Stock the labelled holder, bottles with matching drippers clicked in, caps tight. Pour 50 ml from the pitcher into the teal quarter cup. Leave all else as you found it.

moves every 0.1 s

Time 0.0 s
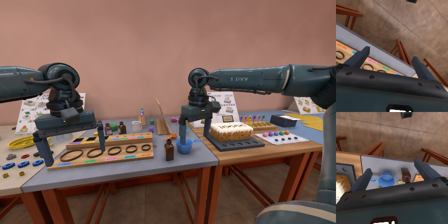C516 R527553344499600500415500448110e590503304 L437553318500600501415500448110e405512251 E469516

hold
E510507
E536525
E569548
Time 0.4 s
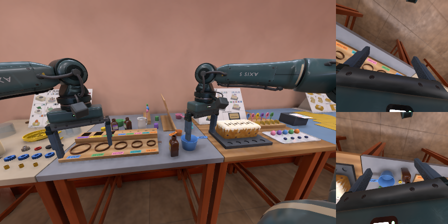C519 R536551342499600500411500454110e596502297 L444551322500600501411500455110e408510258 E473519

E595567
E603573
E589563
E558541
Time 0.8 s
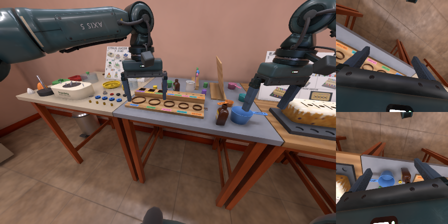C536 R579545320500600501400500493110e616495255 L487544338500600501400500493110e428503293 E496535

hold
hold
hold
hold
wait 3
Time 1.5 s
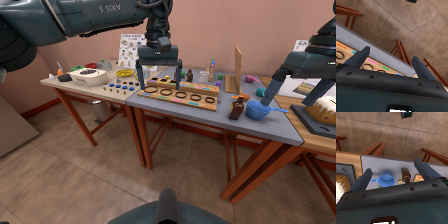C538 R585543315500600501400500500110e618494248 L495543339500600501400500500110e432502298 E500538

R500497500 L500497500
R500493500e500493500 L500493500e500493500
R500488500e500487500 L500488500e500487500
R500483500e500482500 L500484500e500482500
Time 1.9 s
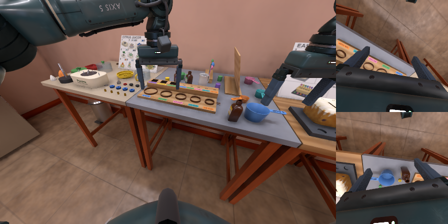C538 R585543315500600501400500500110e618495248 L494543339500600501400500500110e433503298 E500538

R500479500e500480500 L500479500e500480500
R500475500e499478500 L500474500e501478500
R500476500e499478500 L500476500e501478500
R500477500e499478500 L500478500e501478500
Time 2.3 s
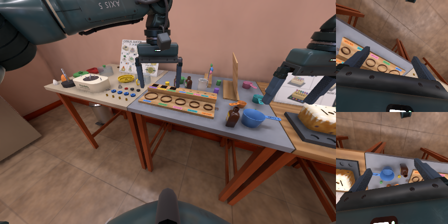C538 R585542315500600501400500500110e618495248 L495542339500600501400500500110e433503298 E500538

R500478500e500479500 L500479500e500479500
R500479500e500479500 L500478500e500479500
R500479500e500479500 L500479500e500479500
R500480500e500479500 L500480500e500479500
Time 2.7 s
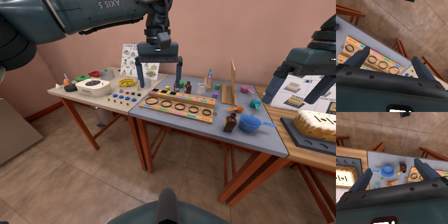C538 R585542315500600501400500500110e618494248 L495541339500600501400500500110e433503298 E500538

R500479500e500479500 L500479500e500479500
R500480500e500479500 L500480500e500479500
R500479500e500479500 L500479500e500479500
R500480500e500480500 L500480500e500480500
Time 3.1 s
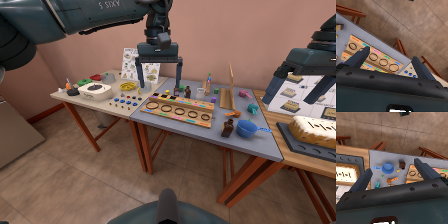C538 R585542315500600501400500500110e618494248 L495541339500600501400500500110e433503298 E500538

R500480500e500480500 L500480500e500480500
R500480500e500480500 L500480500e500480500
R500481500e500480500 L500481500e499480500
R500481500e500480500 L500481500e500480500
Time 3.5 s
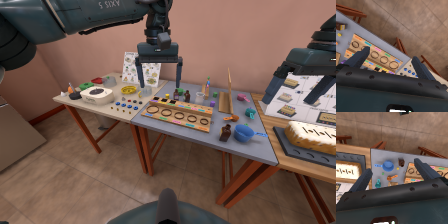C538 R585542315500600501400500500110e618494248 L495542339500600501400500500110e433503298 E500538

R500480500e500480500 L500480500e500480500
R500479500e500480500 L500479500e500480500
R500480500e500480500 L500480500e500480500
R500480500e500480500 L500480500e500480500
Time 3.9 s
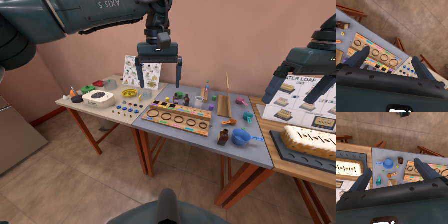C538 R585542315500600501400500500110e618494248 L494541339500600501400500500110e433503298 E500538

R500480500e500480500 L500480500e500480500
R500480500e500480500 L500480500e500480500
R500483500e501481500 L500483500e499481501
R500487500e502482501 L500487500e498482501
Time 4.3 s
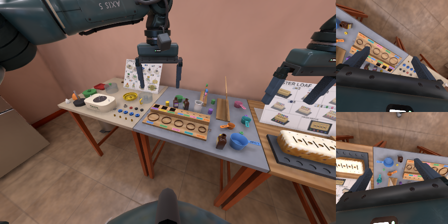C538 R585542315500600501400500500110e618495248 L495542339500600501400500500110e433503298 E500538

R500492500e501488501 L500492500e498488501
hold
hold
hold
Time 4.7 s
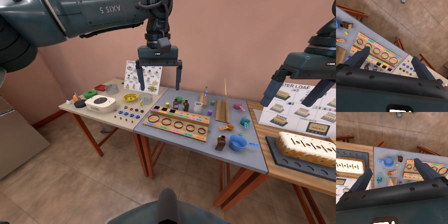C538 R585544315500600501400500500110e618494248 L494544339500600501400500500110e432502298 E500538

hold
hold
B501500500
B506499503
B516498508
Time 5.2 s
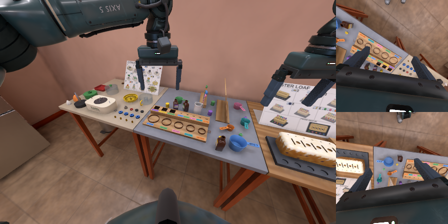C538 R585543315500600501400500500110e618494248 L495543339500600501400500500110e432502299 E500538

B528497513
B539496518
B548495522
B556495525
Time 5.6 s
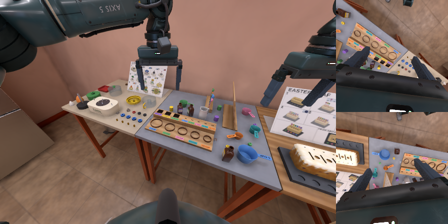C538 R585543315500600501400500500110e618494248 L495543339500600501400500500110e432502299 E500538

B562495528
B565494530
B567494532
B567494532
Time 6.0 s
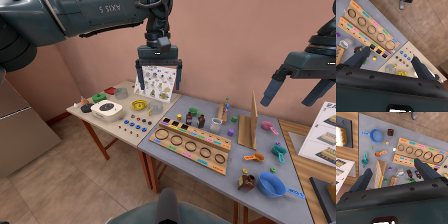C538 R585544315500600501400500500110e618494248 L494543339500600501400500500110e432502298 E500538

B566494530
B562495528
B557495526
B549495523
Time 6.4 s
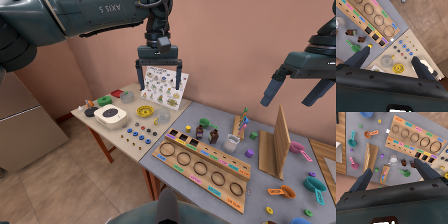C538 R585544315500600500400500500110e618494248 L494543339500600501400500500110e432502298 E500538

B540496519
B530497514
R500499498 B519498509
B509499504
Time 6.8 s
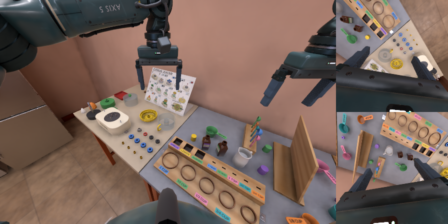C538 R585544315500600500400500500110e618494247 L495544339500600500400500500110e432502298 E500538

hold
hold
hold
hold
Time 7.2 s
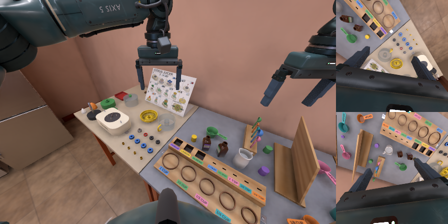C538 R585543315500600501400500500110e618494248 L495543339500600501400500500110e432502298 E500538

hold
hold
hold
E494500
E472500
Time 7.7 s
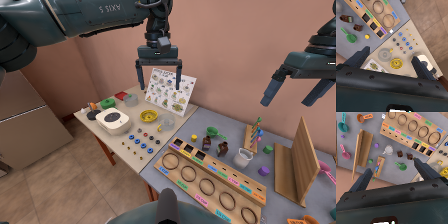C538 R584544315500600501400500499110e618494248 L494543339500600501400500499110e432502298 E500538

E439500
E406500
E386500
E384500
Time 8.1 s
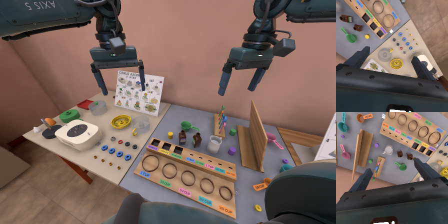C538 R552544337499600501405500467110e605494285 L459543331500600501405500467110e413502272 E481538

E401500
E434500
hold
hold
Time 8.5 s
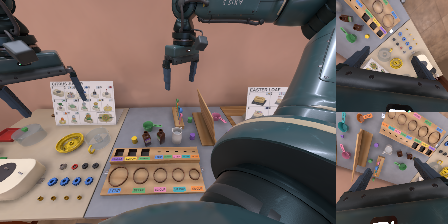C538 R511544348499600500422500437110e579494316 L426543311500600501422500437110e403502240 E461538

hold
hold
hold
hold
R498507501500502500460
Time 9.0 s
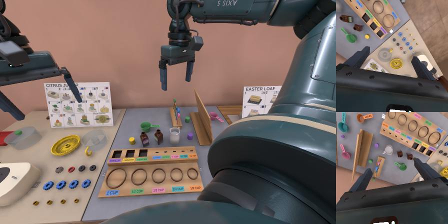C538 R509544348499600500423500436110e578494318 L425543309500600501423500436110e403502238 E460538

R495516502499506500460
R492529504498513499460
R489539506498521498460
R487547506497530498467
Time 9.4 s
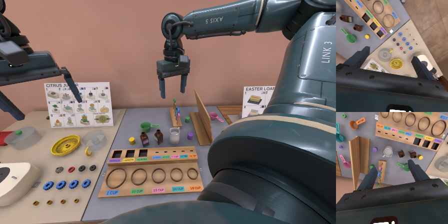C538 R506557350501600498410500457076e574494320 L425543309499600501423500436110e403502238 E460538

R485551506496537498500
R485550506495541499500
R485548506495542500500
R485547506495542501500e483516518
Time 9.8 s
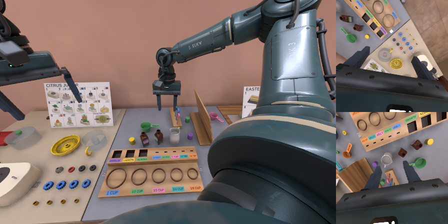C538 R499578353499599490401500515057e563495327 L425543309499600501423500436110e403502238 E460538

R484547506495542502500e485520518
R484548507495540502500
R484549507496537503500
R485544507498529503500
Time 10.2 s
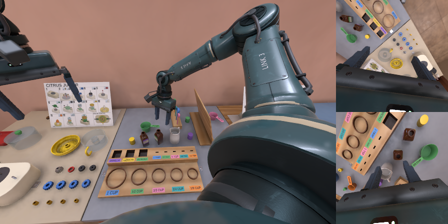C538 R493599356489598486424501565057e555503334 L425543309499600501423500436110e403502238 E460538

R488536506499520502500
R491525504499512502500
R494516502500507501500
R497507502
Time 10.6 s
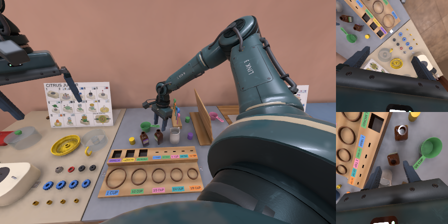C538 R489609357485598487436500577057e549508337 L425543309499600501423500436110e403502238 E460538

R499502501
hold
hold
R499507501499501501500
R498515501
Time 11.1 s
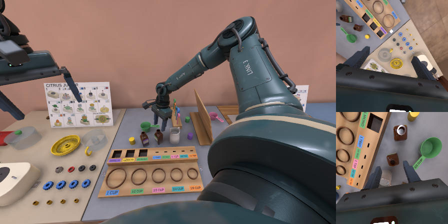C538 R489610358485598487436500577057e548509338 L425543309499600501423500436110e403502239 E460538

R497525499
R497532498
R498533497500501500500
R498528498
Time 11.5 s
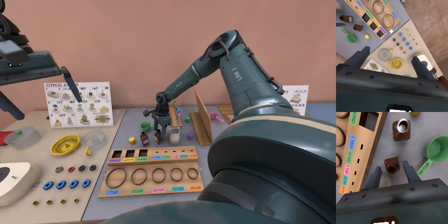C538 R488622357484598487437500578057e544516341 L425543309499600501423500436110e403502238 E460538

R498520499
R499514499
R499507499
hold
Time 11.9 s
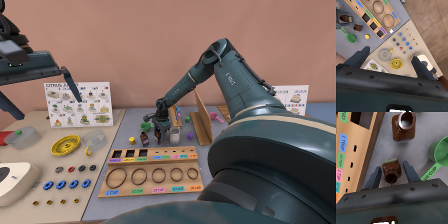C538 R487629357484598487437500578057e541520342 L425543309499600501423500436110e403502238 E460538

hold
hold
R500500500500500500460
R500500500500500500460
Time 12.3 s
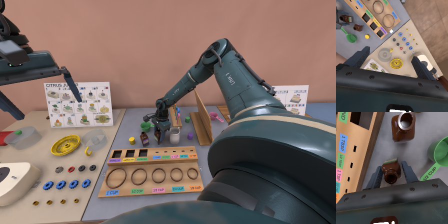C538 R487629357484598487437500578046e541520342 L425543309500600501423500436110e403502238 E460538

R500500500500500500460
R500500500500500500460
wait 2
R501496500
R500489500
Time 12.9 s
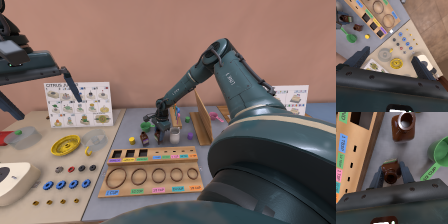C538 R487628357484598487437500578040e541520342 L425543309500600500423500436110e403502238 E460538

R499477499500502500500
R497465496500506500500e511478493
R493454491500511500500e516474490
R488448483500516499500e519474488
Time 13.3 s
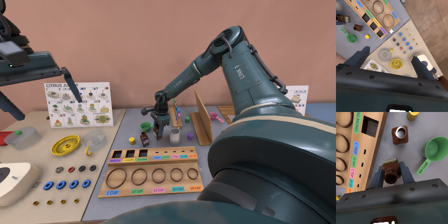C538 R486615355483598489444500583040e546511339 L425543309500600500423500436110e403502238 E460538

R481452472500521499500e515480489
R474464462500524499500e504485492
R472486458500524500500e490494498
R474511460500521500500e477505504
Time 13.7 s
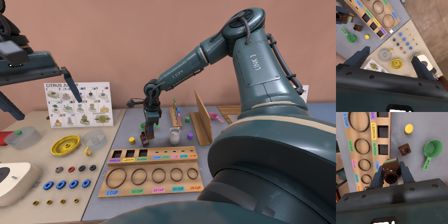C538 R476600341481598495474500596040e548505336 L425543309500600501423500436110e403502239 E460538

R479528468499517500500e473516509
R486533479499513500500e478523511
R493528489500508501500e486522509
R498520495500505501500e491514505
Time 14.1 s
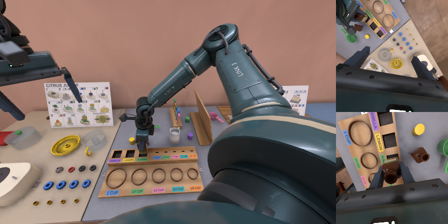C538 R469613331480598499492500600040e538512339 L425543309499600500423500436110e403502238 E460538

R500511498e495507502
R500505499
hold
hold
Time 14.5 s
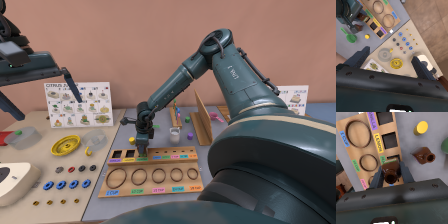C538 R469616330480598499495500600040e537514340 L425543309500600500423500436110e403502238 E460538

hold
R499501502
R498503504501500501500
R497504504
R499503502501501501500
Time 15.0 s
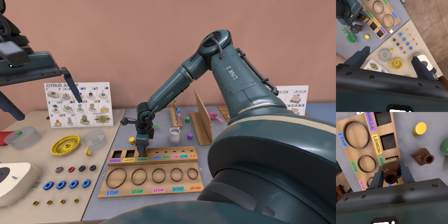C538 R468617331479598500495499600040e536515340 L425543309500600501423500436110e403502238 E460538

R499503500
R500503500500500500500
R500503500
R500503500
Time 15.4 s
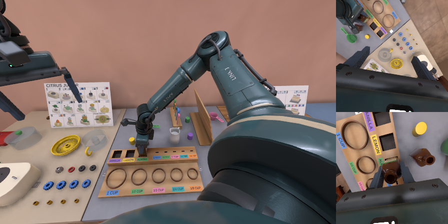C538 R468618332479598500495499600040e535516340 L425543309500600501423500436110e403502238 E460538

R500505500
R501505500
R501505500
R500505500
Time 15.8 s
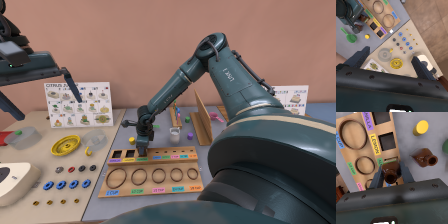C538 R468621332479598500495499600040e534517341 L425543309500600501423500436110e403502238 E460538

R500506500
R500505500
R500505500
R500505500
